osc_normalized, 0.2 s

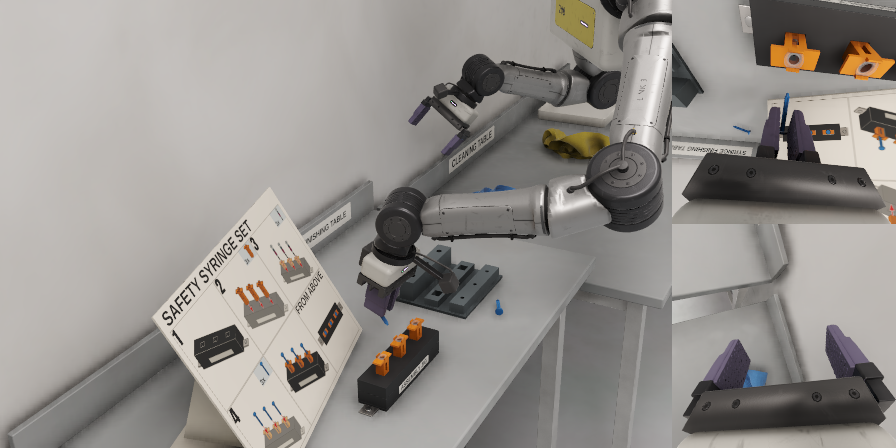R 314 -238 151, 67 1 -74, 59 -62 52, 94. L 522 369 92, 21 -18 -96, 67 74 1, 13. Base. Camera 682 1614 837, -7 -90 -43, -99 10 -5

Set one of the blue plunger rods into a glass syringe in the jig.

[0.000, 0.000, 0.000, 0.000, 0.000, 0.000, -1.00, 0.004, 0.202, 0.082, -0.205, -0.274, 0.273, 0.80, 0.000, 0.000, 0.000]
